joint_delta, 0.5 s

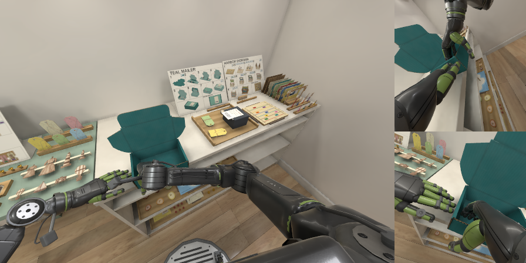R joints 49 4 -76 104 17 -82 81, 400 150 873, -4 30 -95, 99 17 1, 74, tips 15 3 125, 16 91 124, 4 92 126, -13 91 121, -27 90 109. L joints -11 51 3 110 93 -58 -55, 378 268 842, 15 -26 -96, -51 81 -30, 27, tips 55 -104 74, 27 -143 97, 2 -150 107, -18 -145 97, -40 -123 85. Torso joints 429. Base. Camera 99 -19 1404, 71 -16 -68, -22 -98 0

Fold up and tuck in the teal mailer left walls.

R498496498486522522483499t500500500i514500502m501500500r500500500l499503498 L514504484505489494509503t501500499i500499500m510492488r500501500l500500500 B500500500
